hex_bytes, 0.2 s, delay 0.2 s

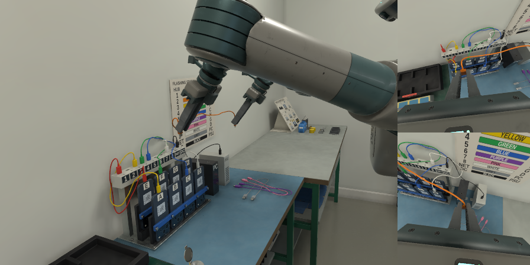R 148 224 1237, -54 81 24, 41 1 91, 12. L -61 175 907, -49 81 34, 57 0 82, 16. Base. Camera 566, -1 21 98, 100 5 0

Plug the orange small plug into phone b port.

96670B8918418307B5FFF96A72D9A683E8687C3FFF800800800
